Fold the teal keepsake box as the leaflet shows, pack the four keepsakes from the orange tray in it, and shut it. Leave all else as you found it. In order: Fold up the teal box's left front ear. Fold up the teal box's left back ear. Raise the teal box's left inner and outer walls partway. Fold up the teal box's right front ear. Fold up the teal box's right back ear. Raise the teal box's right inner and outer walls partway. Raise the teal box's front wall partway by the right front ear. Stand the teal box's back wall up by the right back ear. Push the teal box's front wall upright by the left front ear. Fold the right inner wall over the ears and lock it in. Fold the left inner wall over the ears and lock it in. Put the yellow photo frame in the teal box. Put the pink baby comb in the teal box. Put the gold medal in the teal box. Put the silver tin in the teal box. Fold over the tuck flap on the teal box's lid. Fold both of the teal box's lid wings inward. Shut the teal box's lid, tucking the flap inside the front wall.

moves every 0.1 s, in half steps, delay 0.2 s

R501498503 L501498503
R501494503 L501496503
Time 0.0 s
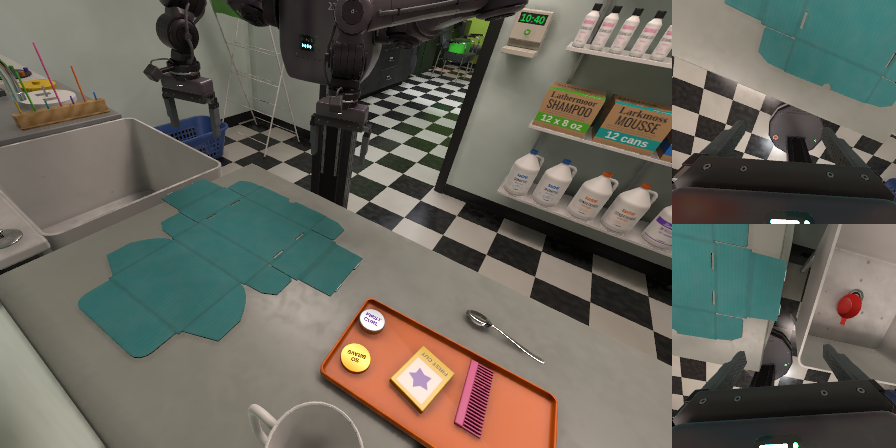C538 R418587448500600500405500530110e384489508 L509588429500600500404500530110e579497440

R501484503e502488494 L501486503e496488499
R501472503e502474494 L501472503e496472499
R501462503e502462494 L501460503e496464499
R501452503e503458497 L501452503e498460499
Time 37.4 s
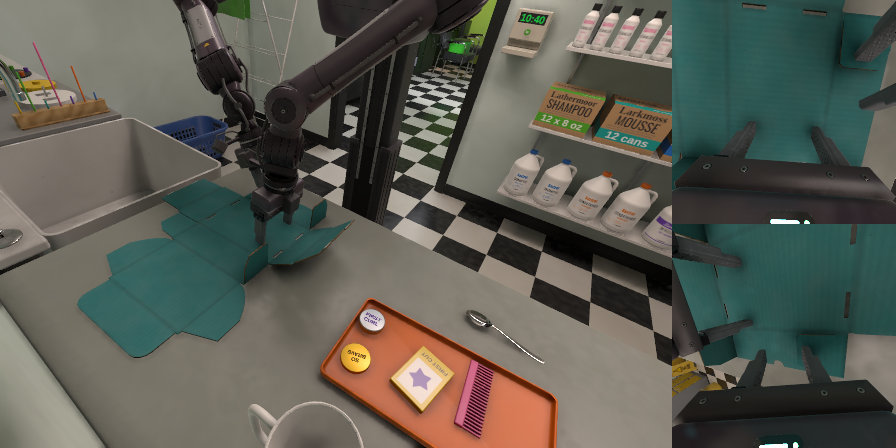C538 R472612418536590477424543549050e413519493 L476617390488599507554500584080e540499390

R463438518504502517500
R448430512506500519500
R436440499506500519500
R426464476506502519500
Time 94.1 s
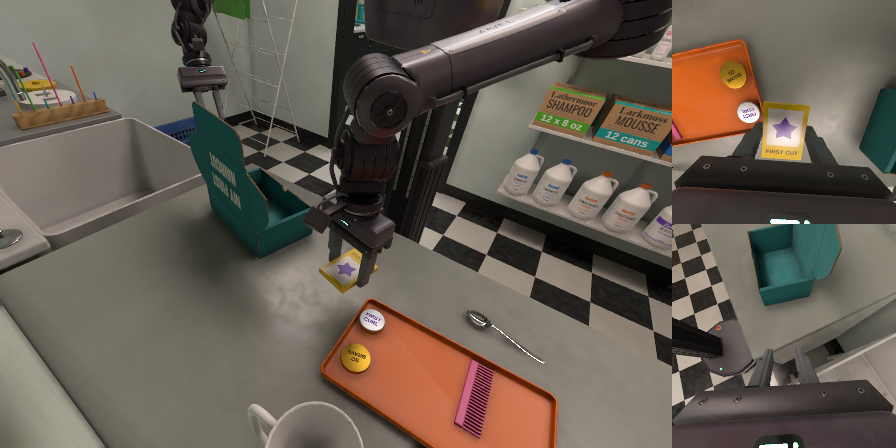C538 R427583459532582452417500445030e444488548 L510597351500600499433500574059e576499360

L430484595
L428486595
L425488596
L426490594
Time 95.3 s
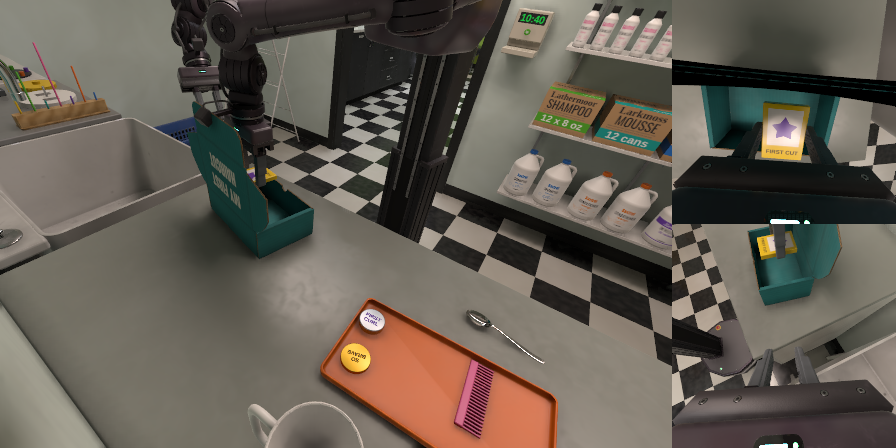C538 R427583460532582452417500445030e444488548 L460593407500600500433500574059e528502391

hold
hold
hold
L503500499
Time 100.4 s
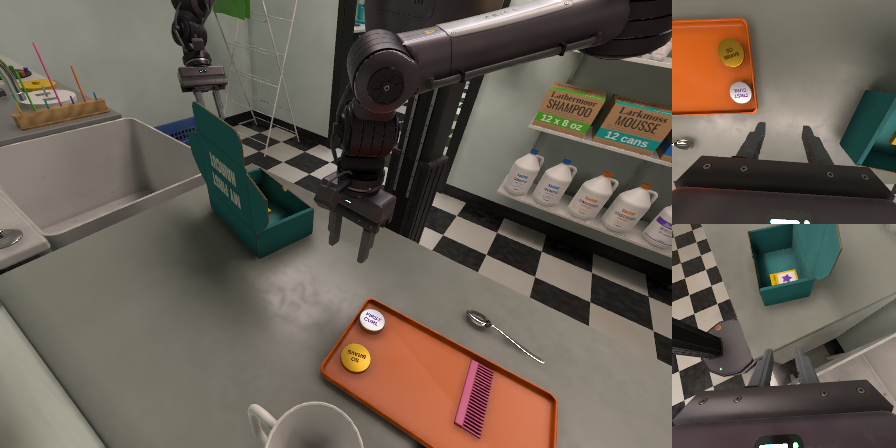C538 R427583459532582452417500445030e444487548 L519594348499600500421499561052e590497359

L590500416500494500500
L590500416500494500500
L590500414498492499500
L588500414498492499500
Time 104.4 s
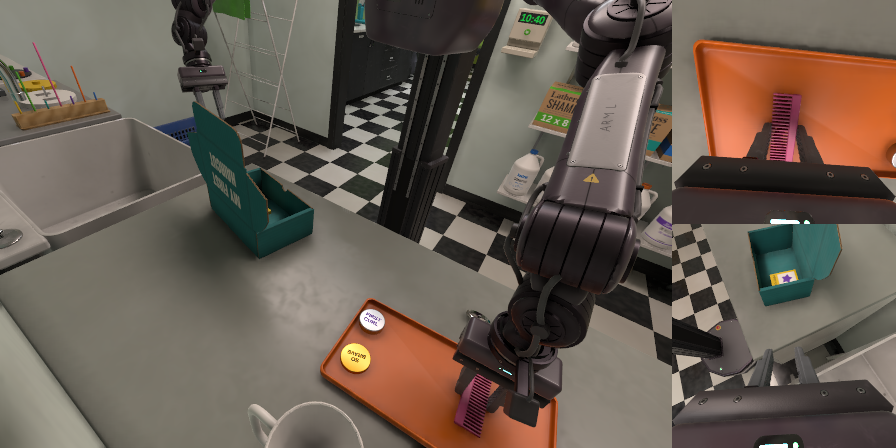C538 R427583459532582452417500445030e444487548 L563617304500600500415500552035e590507361

hold
L501498503
hold
L501486503
L501462503
L488444521
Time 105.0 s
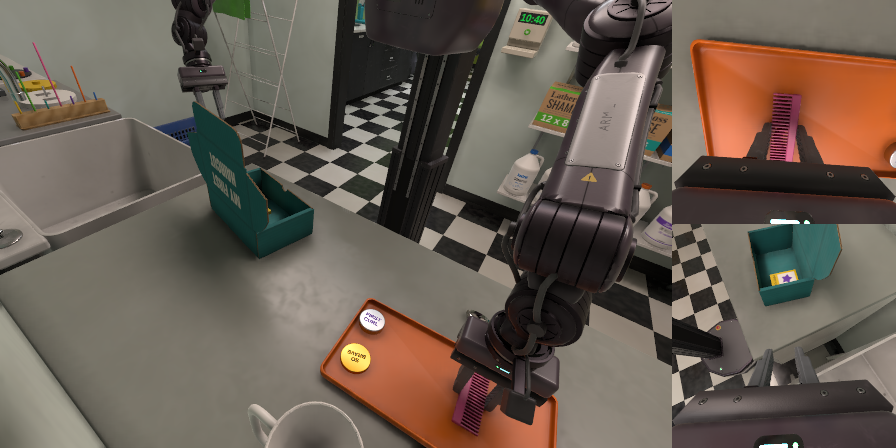C538 R427583459532582452417500445030e444487548 L562617304500600500415500552035e591507361

L463440548498504499500e537460493
L439450571498506499500e525468497
L428468584500508500500e503486497
L419482589502510501500e482498495
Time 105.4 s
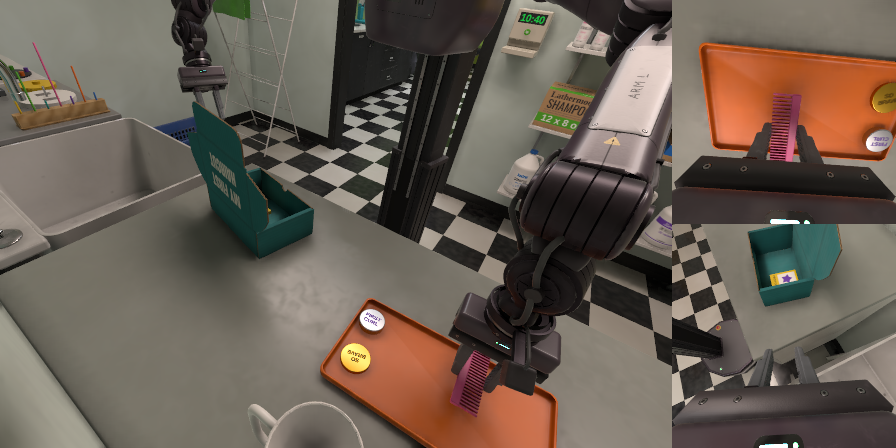C538 R427583459532582452417500445030e444487548 L556606311500600499416501554035e600499360

L415488588500510500500
L415488588500510500500
L419486589500510500500
L421484590500508500500
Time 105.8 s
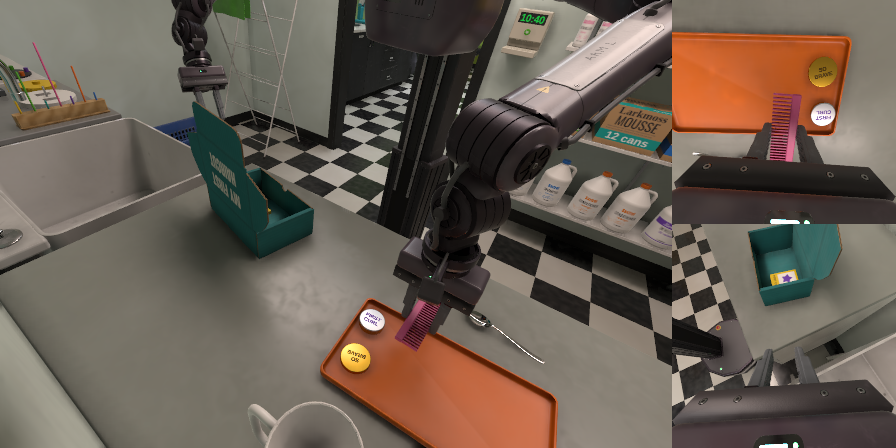C538 R427583459532582452417500445030e444488548 L538602330500600499420501560035e596499360

L422484586500508500500e436504499
L421486585502508501500
L421486585502508501500
L420486587500508500500
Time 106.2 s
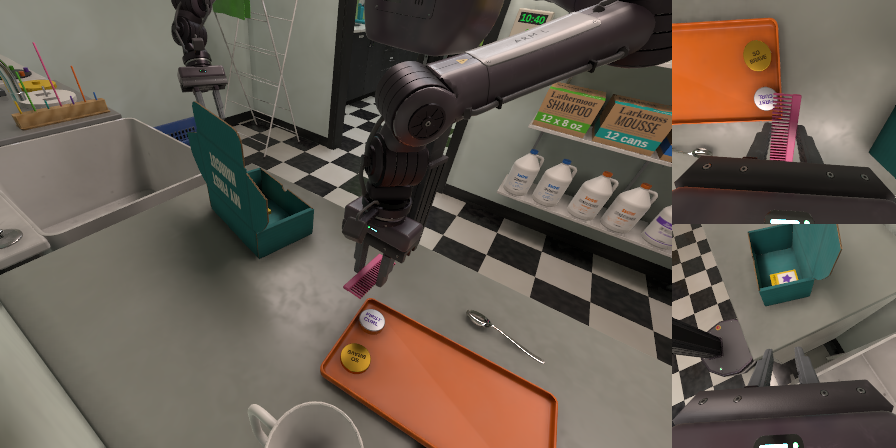C538 R427583459532582452417500445030e444487548 L520598349500600499424501565035e585500360

L420486587500508500500
L420486587502508501500e410504522
L419484585502508501500
L418482580500508500500
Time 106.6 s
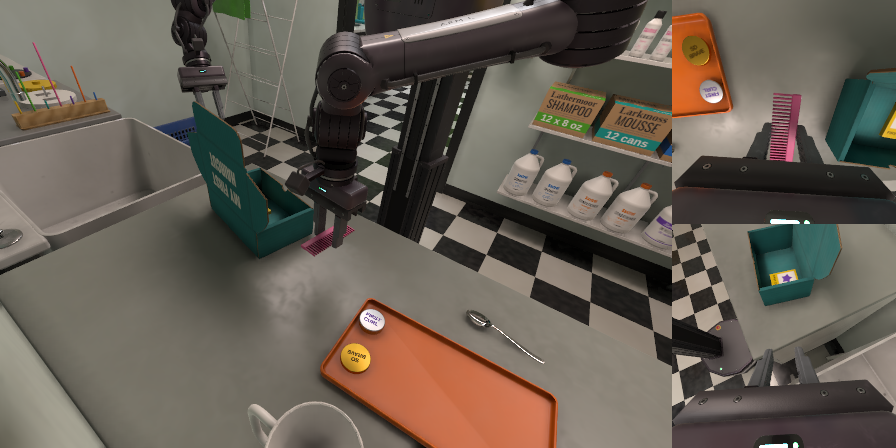C538 R427583459532582452417500445030e444488548 L501596368500600499428501569035e568502363

L416484579499508502500
L424490572499506502500
L432500562
L453504544502502501500
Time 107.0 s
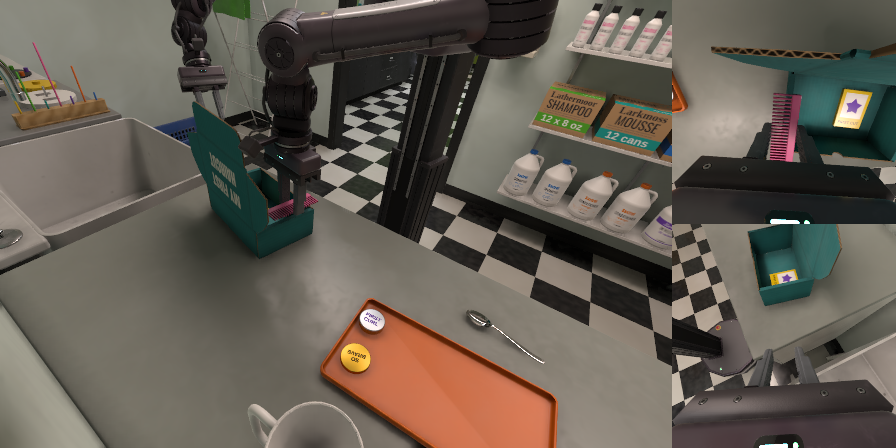C538 R427583459532582452417500445030e444488548 L482593386500600499432501574035e549503372

L482502519
hold
hold
hold
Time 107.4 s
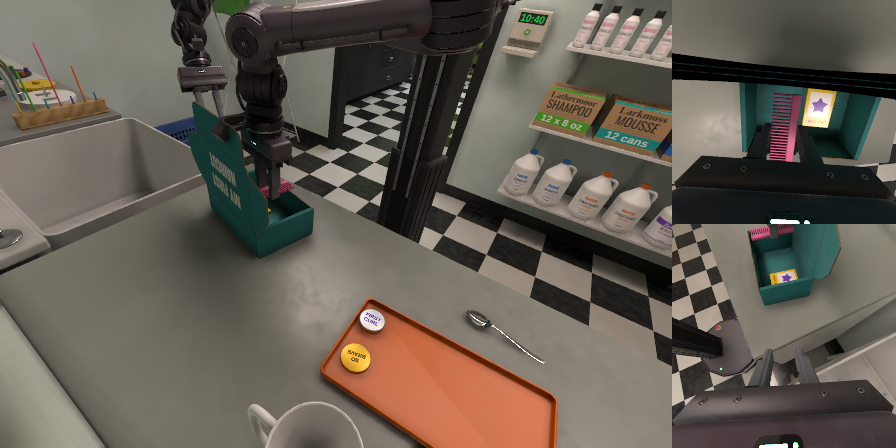C538 R427583460532582452417500445030e444488548 L473593393500600500433500574035e542504377

L504498501
L502502501
L500524494
L501548487e487514517
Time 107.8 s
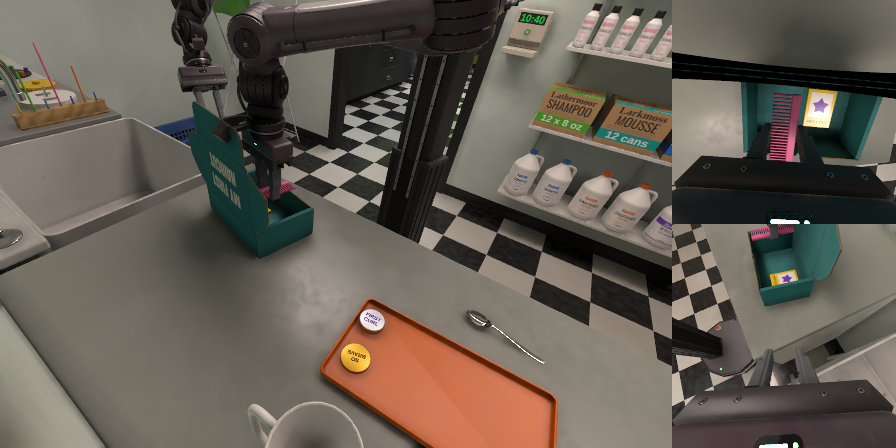C538 R427583459532582452417500445030e444488548 L473593393500600500433500574035e542504377

L503558493
L503558497
L504560500
L504558501
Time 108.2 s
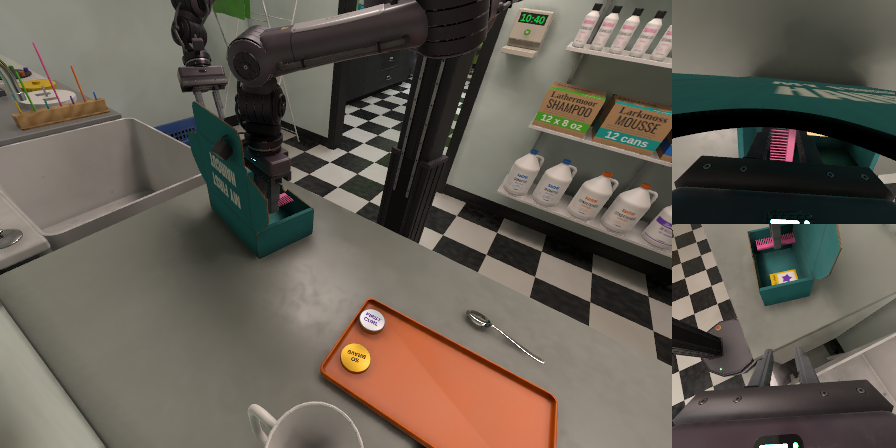C538 R427583459532582452417500445030e444487548 L473604392500600500433500574035e540508380

L504542501
L503526499
L503512499
L504506500500500500510
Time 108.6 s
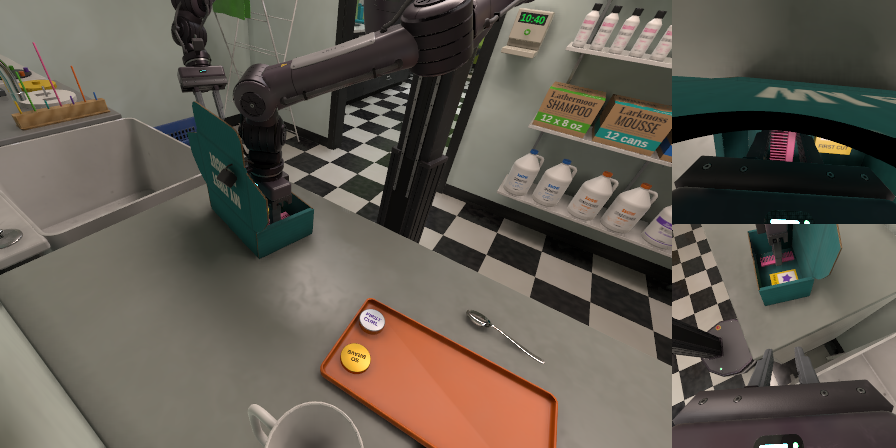C538 R427583459532582452417500445030e444487548 L473615391500600500433500574035e539513384

L504500501500500500507
L504498501
hold
hold
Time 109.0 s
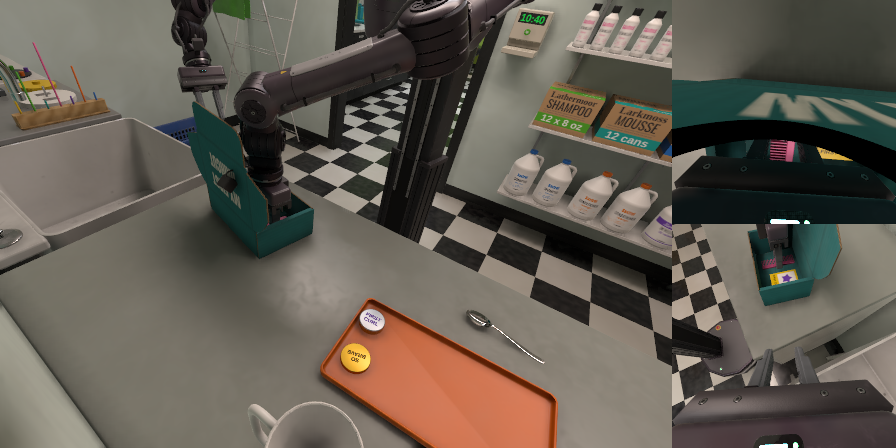C538 R427583459532582452417500445030e444487548 L473617391500600500433500574040e539514385

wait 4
L504498500
L505498498
L506498496
hold
hold
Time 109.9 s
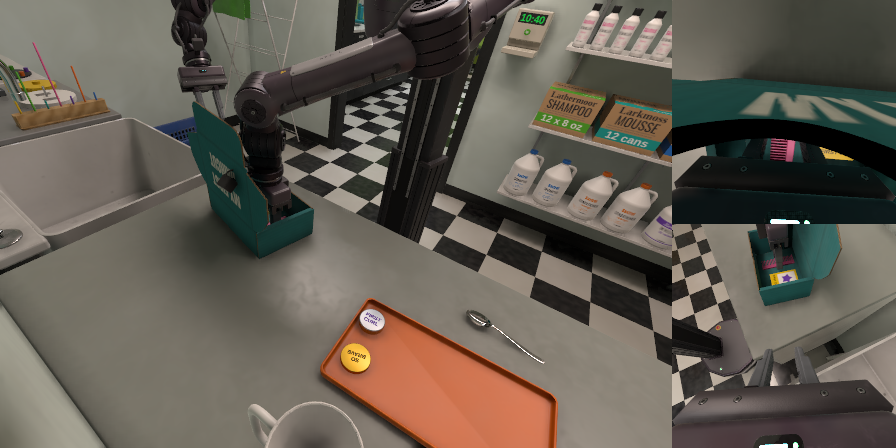C538 R427583459532582452417500445030e444487548 L473617391500600500433500574042e539514384

L504486501
L504472501
L504452500
L506436500
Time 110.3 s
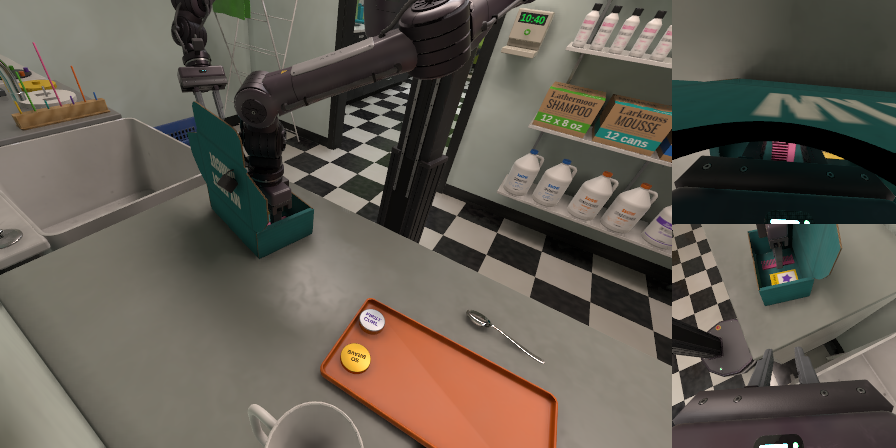C538 R427583459532582452417500445030e444487548 L473615391500600500433500574042e540513383

L504428500e503464482
L510430497500502500517e505464481
L537448469500508500500e533470463
L568470438499514502500e563478447
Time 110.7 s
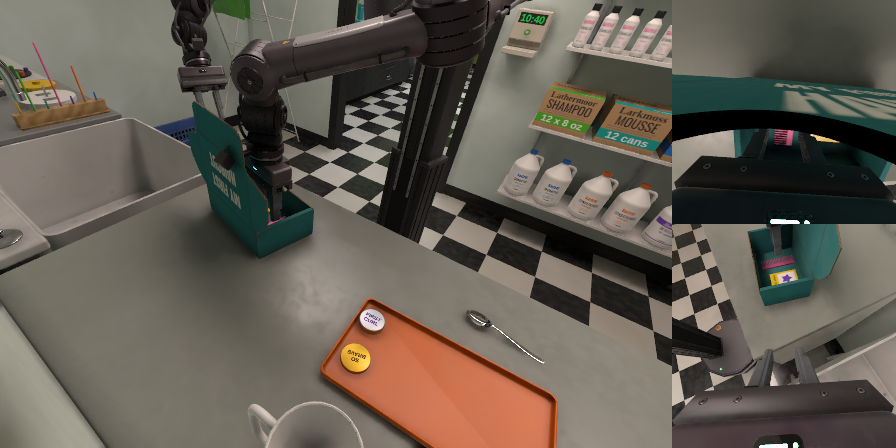C538 R427583459532582452417500445030e444487548 L473601391500600500433500575042e542505377

L582488413499518502500e578482446
L582498403501522503500
L571498398501526503500
L563494396500526500500
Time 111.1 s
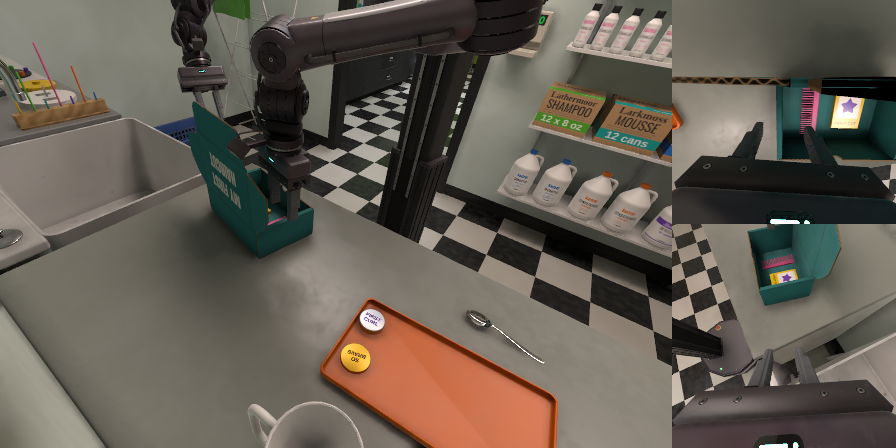C538 R427583459532582452417500445030e444487548 L487596376499600499442500582059e560501366

L557492395500528500500
L557494395500528500500e533478487
L560496392498530499500
L561496390498532499500
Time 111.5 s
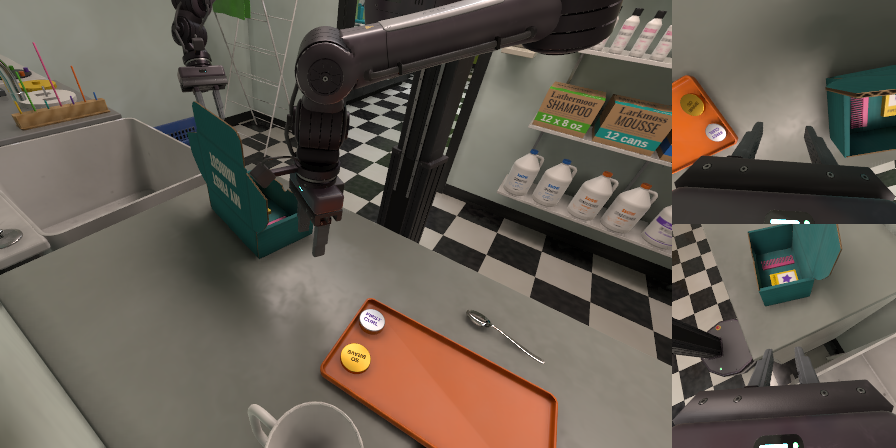C538 R427583459532582452417500445030e444487548 L501595353498600501461499592059e571497361

L562498393499534497500
L558498398499534497500
L553506411499526497500
L544512429498518499500
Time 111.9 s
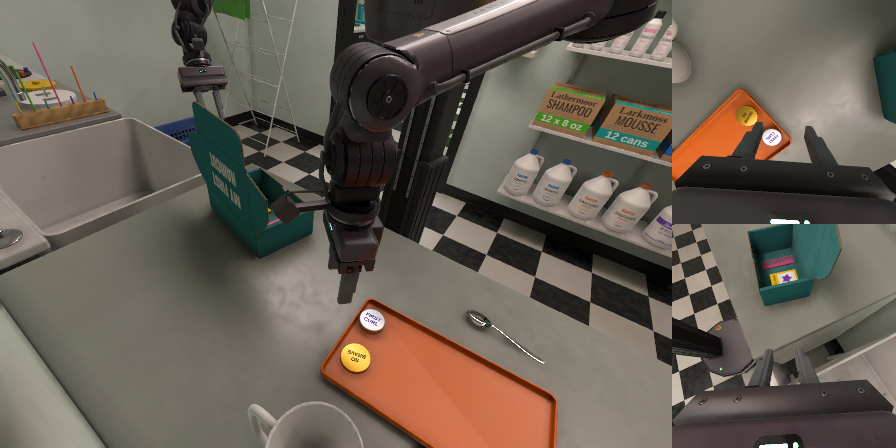C538 R427583459532582452417500445030e444487548 L514594329499600501485499599059e575494360

L526510461498510499500
L510502491498504499500
L503498503
hold
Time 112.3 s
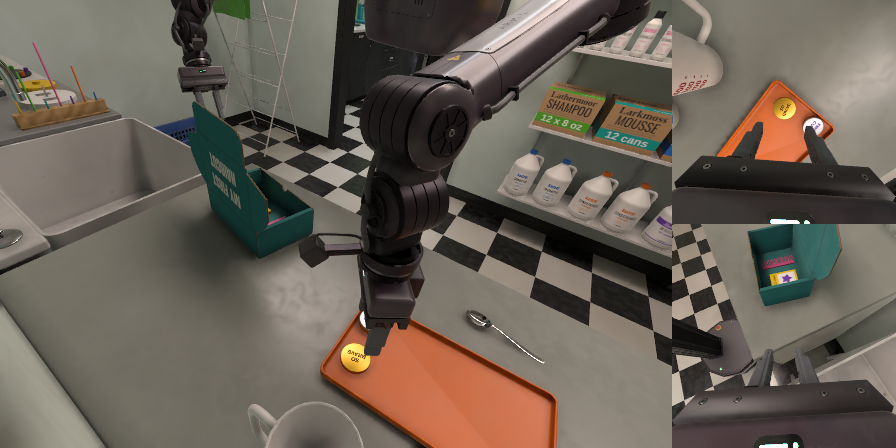C538 R427583459532582452417500445030e444487548 L521596316500600500497500600059e573496360

hold
hold
L500500504
hold
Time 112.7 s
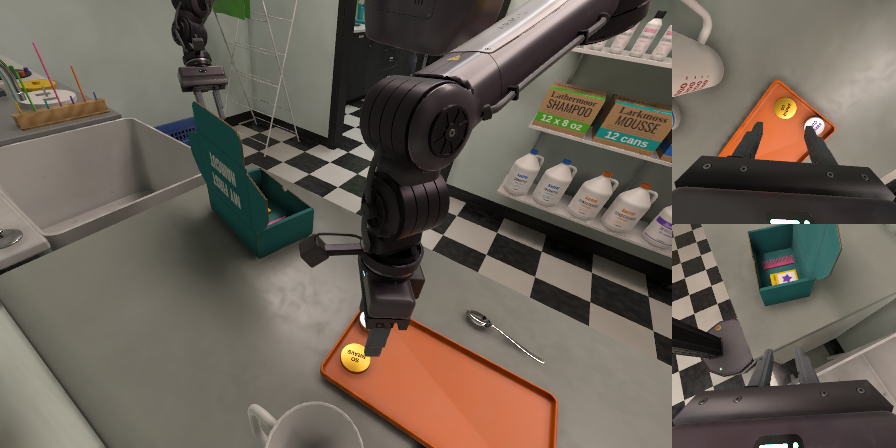C538 R427583459532582452417500445030e444487548 L521596316500600500497500600059e573496360

hold
L503500503
hold
hold
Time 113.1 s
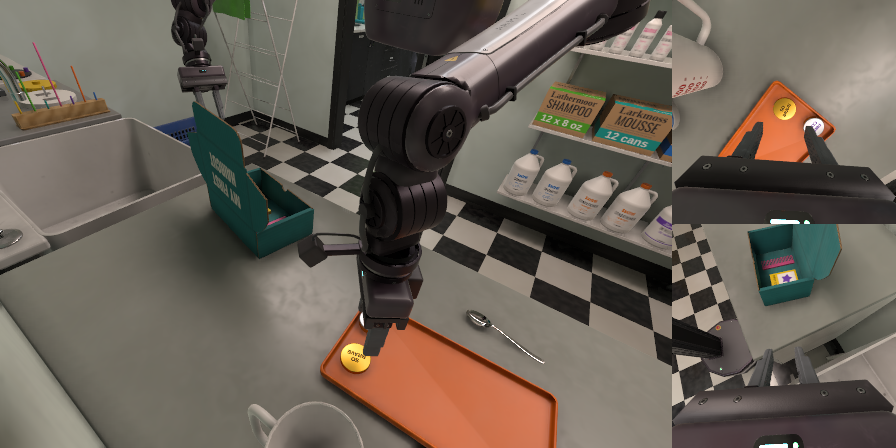C538 R427583459532582452417500445030e444487548 L521597316500600500497500600059e573496360

L503530503
L502564505
L502578505
L501570503
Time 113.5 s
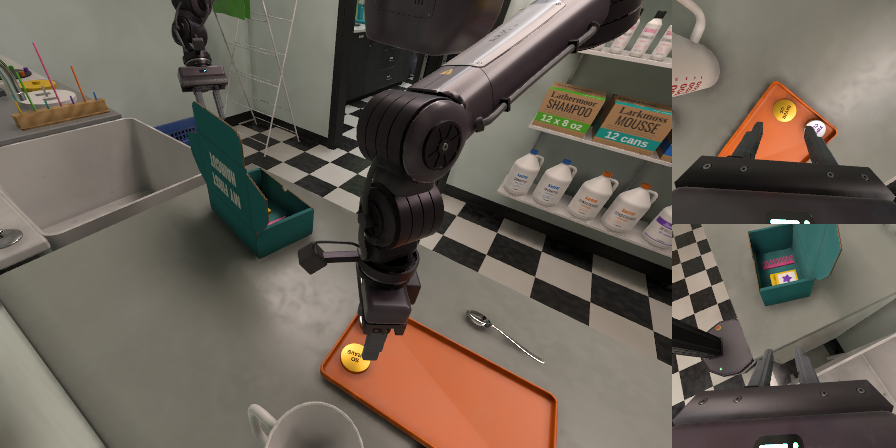C538 R427583459532582452417500445030e444487548 L521604317500600500497500600059e570500362

L501550503
L504528501
L505512504
L503504503
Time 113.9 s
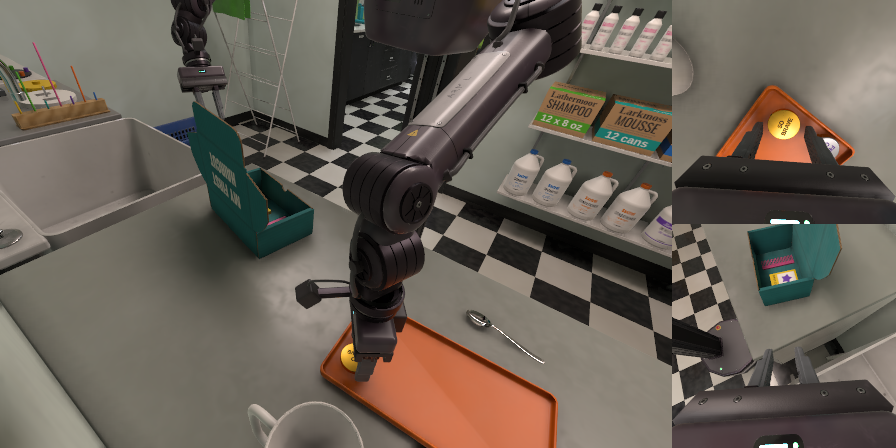C538 R427583459532582452417500445030e444487548 L520616316500600500497500600059e563508367

L503500503
hold
hold
L505498504500498500479
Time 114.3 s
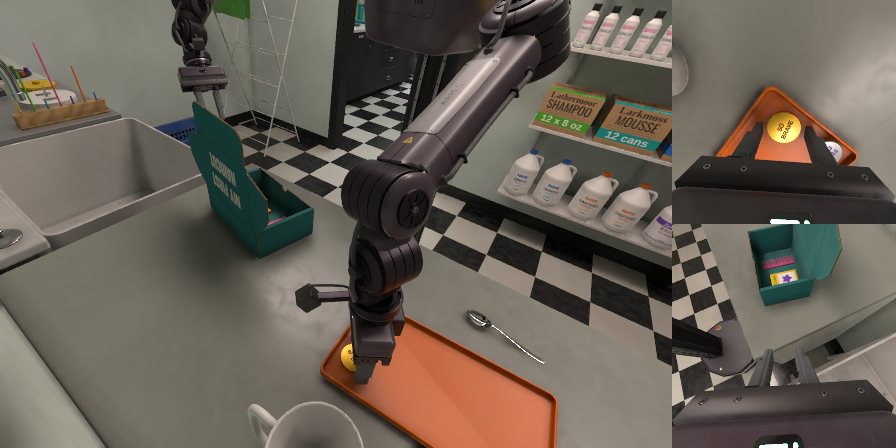C538 R427583459532582452417500445030e444487548 L520617316500600500497500600059e562509367

hold
hold
hold
hold
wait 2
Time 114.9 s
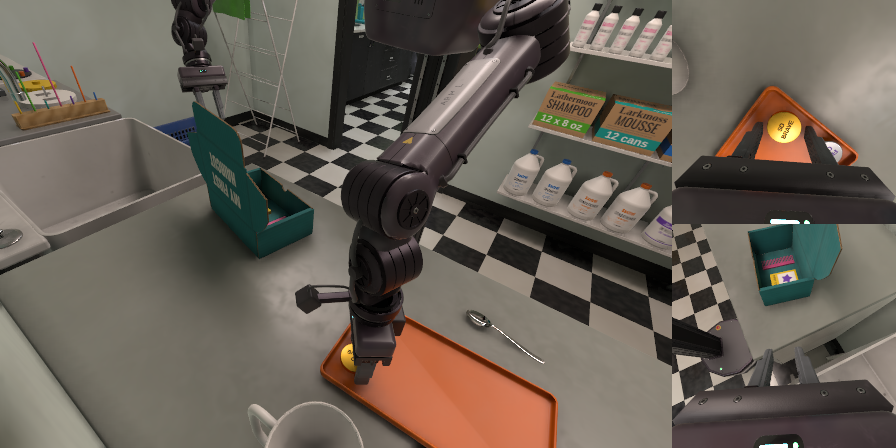C538 R427583459532582452417500445030e444487548 L520617316500600500496500600058e562509367

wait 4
L505496504
L507496505
hold
L505496504
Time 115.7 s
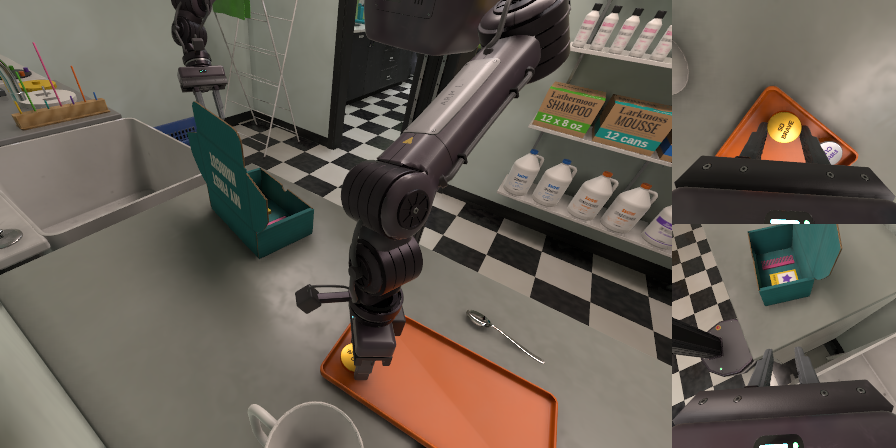C538 R427583459532582452417500445030e444487548 L520617316500600500496500600046e562509367

hold
hold
L505472504
L500450511e525460480
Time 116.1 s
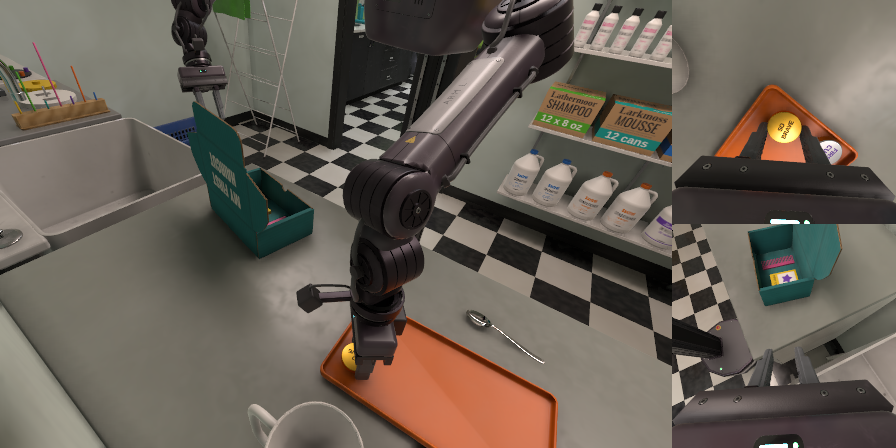C538 R427583459532582452417500445030e444487548 L521617316500600500496500600046e563509367

L484440541501494503500e535454475
L466446577501488503500e535464481
L452460599501482503500
L443474611501478503500
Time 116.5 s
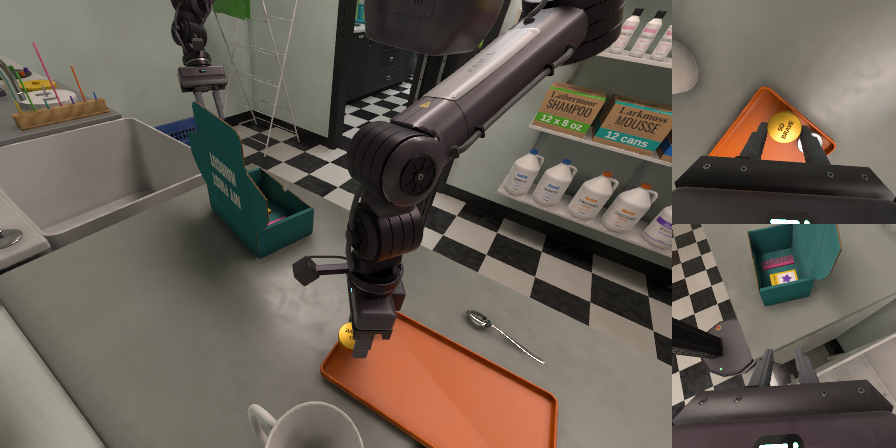C538 R427583459532582452417500445030e444488548 L516605325499600499491500600046e572500361

L440478612501476503500
L441476610502474501500
L442474607502472501500e462502511
L442472607502472501500e449502515
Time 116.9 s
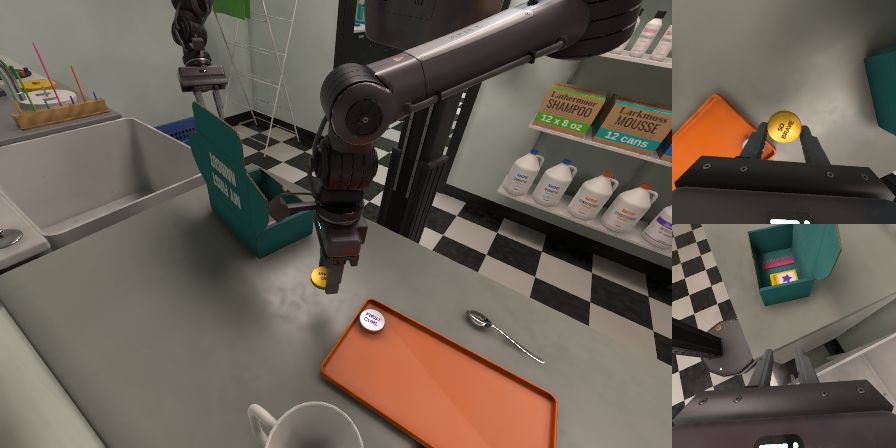C538 R427583459532582452417500445030e444488548 L503600349498600499473500596046e572500361

L441474606501470498500e440506522
L439478605501468498500e431512529
L435478604503466499500e422510537
L435480599503466499500e415494543
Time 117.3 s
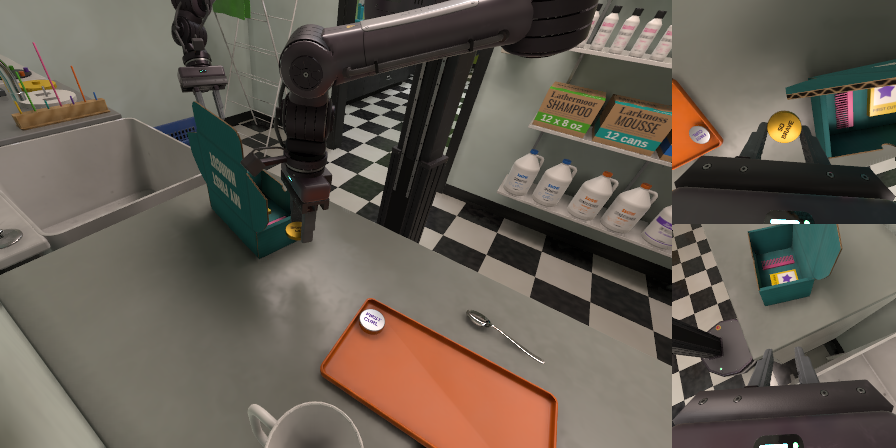C538 R427583459532582452417500445030e444487548 L489595372498600499452500588046e560501366

L439490588501472498500e417496550
L450498569501480498500e432506549
L474502539500490500500e463508531
L496500511e485500511
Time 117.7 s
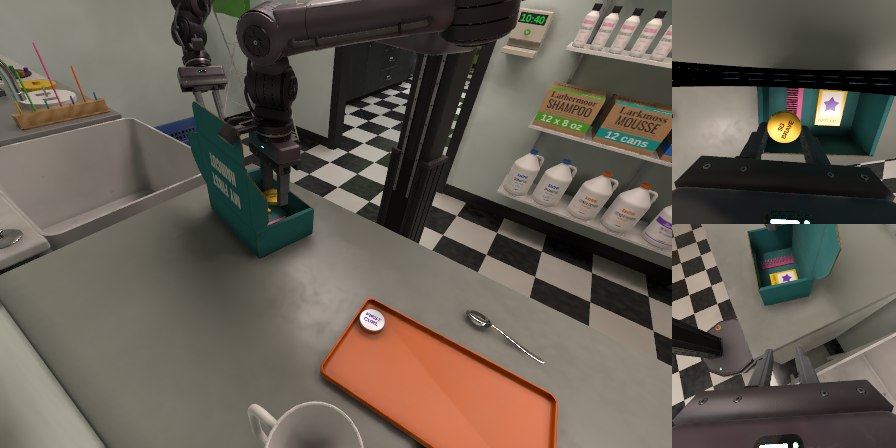C538 R427583460532582452417500445030e444487548 L475592392500600500434500575046e543501375

hold
hold
hold
hold
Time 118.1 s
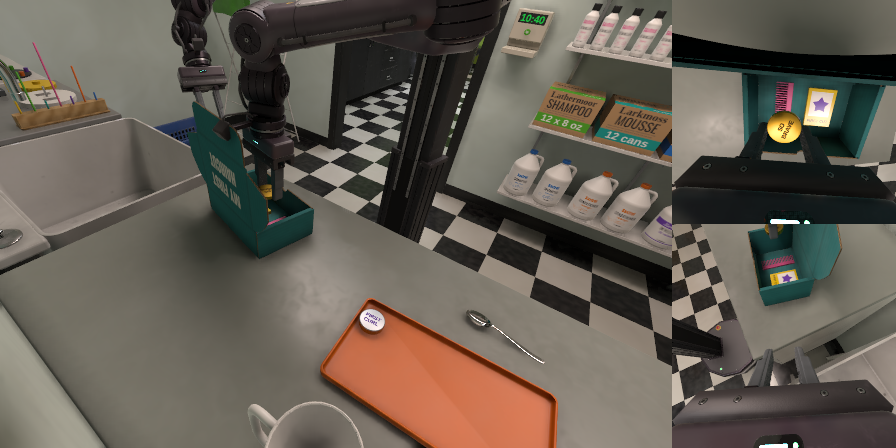C538 R427583459532582452417500445030e444487548 L474593393500600500433500575046e542501376

L500498500500498500500
L501500498
hold
hold
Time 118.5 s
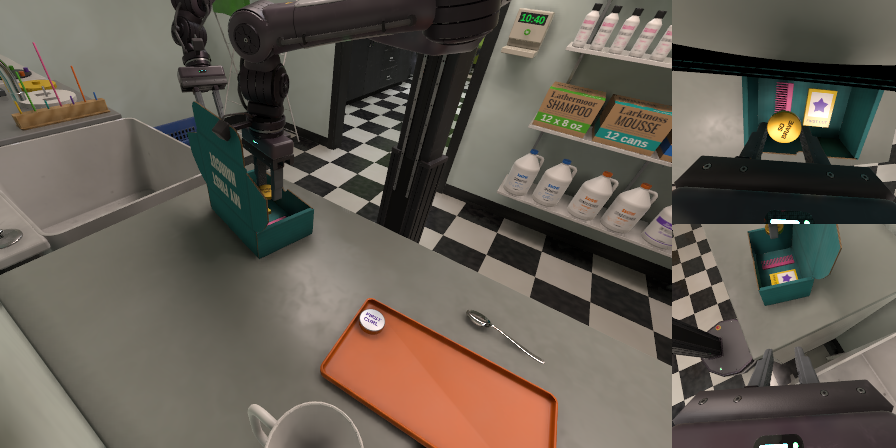C538 R427583459532582452417500445030e444487548 L473593393500600500433500574046e542501376

hold
hold
L498534495
L493572491500502500500
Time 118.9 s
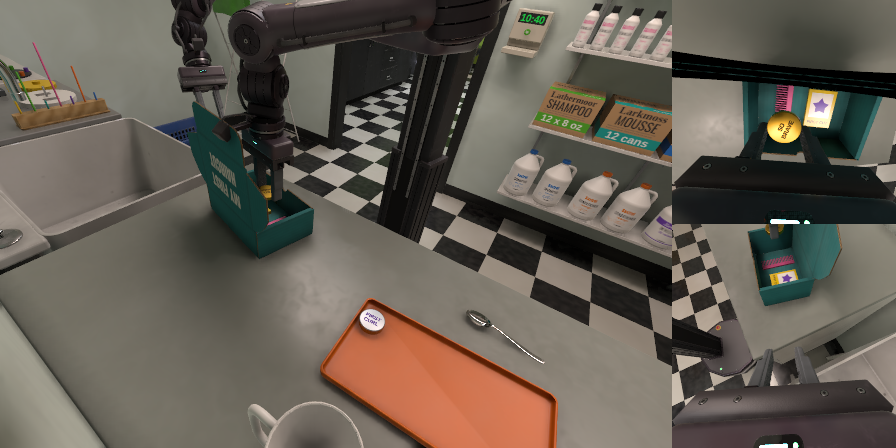C538 R427583459532582452417500445030e444487548 L473593393500600500433500574046e542501376

L497588492
L501582496
L504558500
L506530500
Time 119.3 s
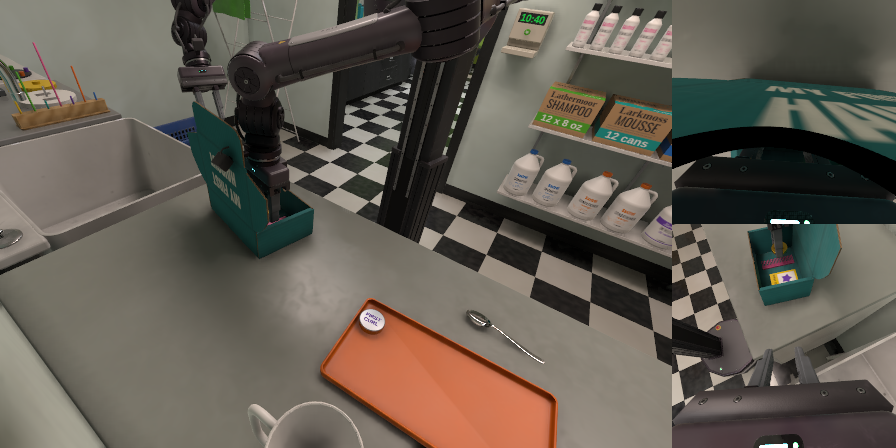C538 R427583459532582452417500445030e444487548 L472611391500600500433500575046e539510382

L504512501
L504504501500500500510
L504500500500500500507
hold
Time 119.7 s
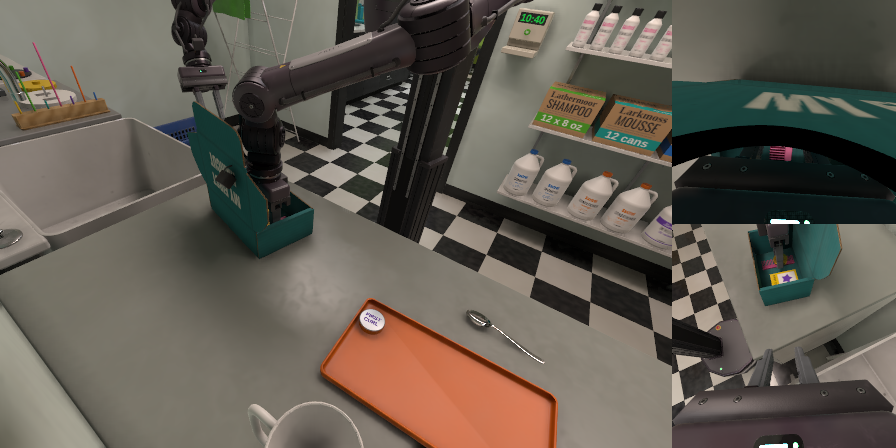C538 R427583459532582452417500445030e444487548 L472615391500600500433500575046e538512384

L502498501
hold
hold
hold
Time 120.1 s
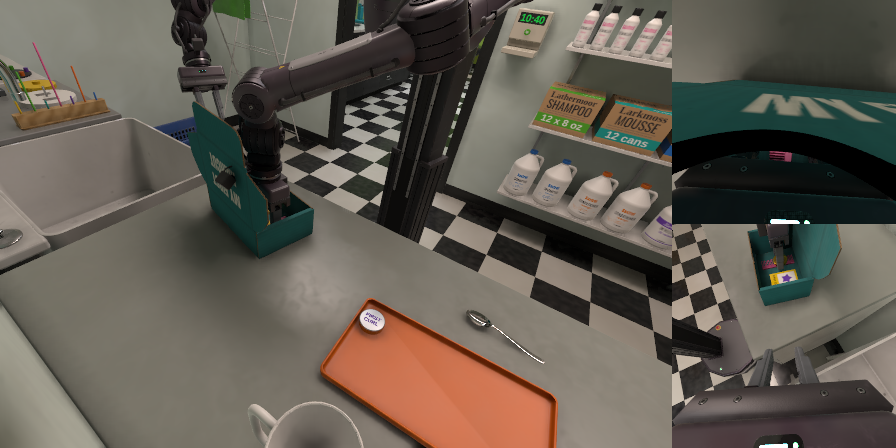C538 R427583459532582452417500445030e444487548 L472615391500600500433500575053e538512384

hold
hold
L504498500
L507498498
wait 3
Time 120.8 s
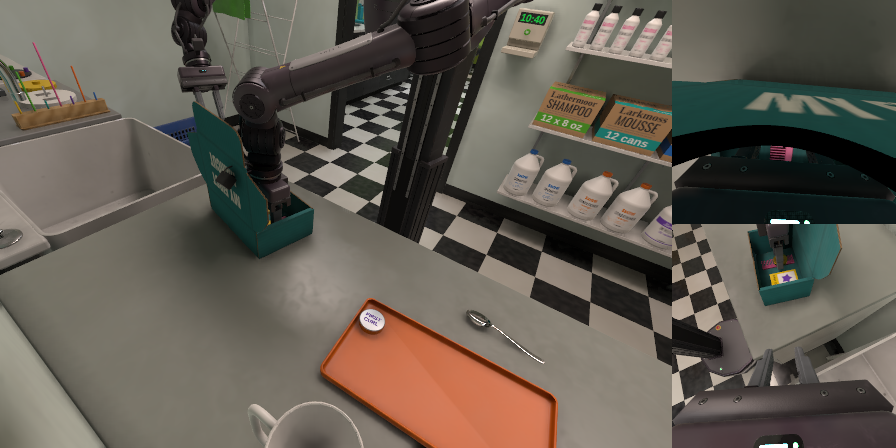C538 R427583459532582452417500445030e444487548 L472615391500600500434500575053e539512384

L503486499
L503472499
L504454500
L506442502e502468484
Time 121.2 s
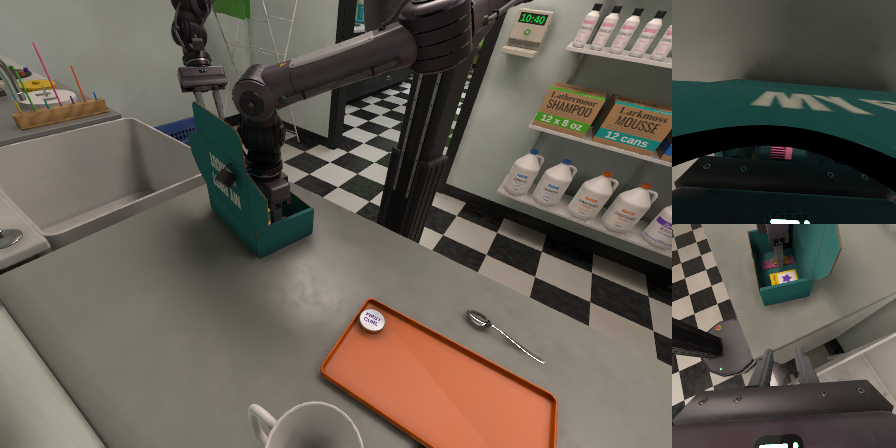C538 R427583459532582452417500445030e444487548 L472612391500600500433500575053e539511383

L504434501e499464485
L508436495500502500500e504468484
L534450472502514501500
L563468447502528501500
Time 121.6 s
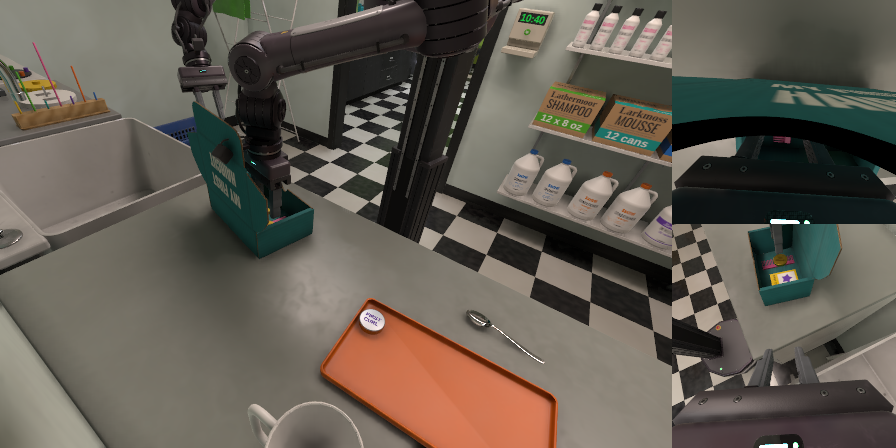C538 R427583459532582452417500445030e444487548 L473599391500600500434500575053e541504378

L579486427501540503500
L583496422501546503500
L582500420499546502500e570478462
L575500420499546502500e567472470
